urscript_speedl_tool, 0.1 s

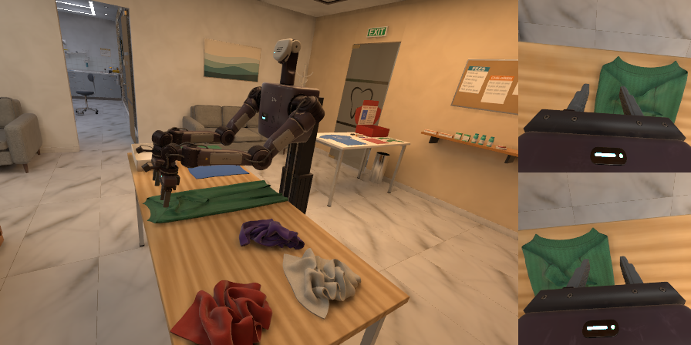R -441 521 1094, -14 99 -8, -50 0 87, 55. L -337 521 910, -14 99 -8, -50 0 87, 55. Base. Camera 1423, 4 36 93, 99 -11 0

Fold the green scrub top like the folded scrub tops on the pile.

speedl(in_tool([-0.017, 0.002, 0.081, 0.00, 0.00, 0.00]), a=5) # right
rq_move(128) # right
speedl(in_tool([-0.015, 0.004, 0.079, 0.00, 0.00, 0.00]), a=5) # left
rq_move(128) # left
set_base([0.000, 0.000, 0.00])
